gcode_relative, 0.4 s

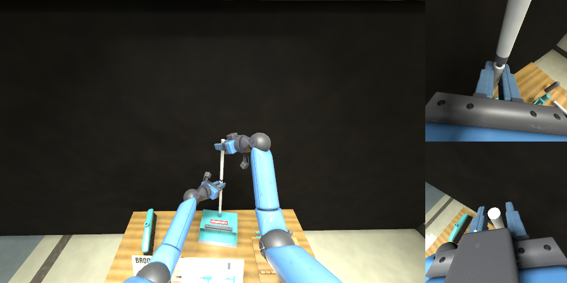R 739 -37 630, 65 57 -50, 66 -76 -1, 34. L 733 -47 369, 68 -63 -38, -68 -73 0, 15. Base. Head 0 34. Camera 119 0 1075, 82 0 -57, 0 -100 0

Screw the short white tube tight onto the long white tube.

T1 G91 G1 X-1.8 Y-2.1 Z-7.4 A-17.9 B19.1 C-2.7 S34.4
T2 G91 G1 X0.0 Y0.0 Z0.0 A0.0 B0.0 C0.0 S0.0
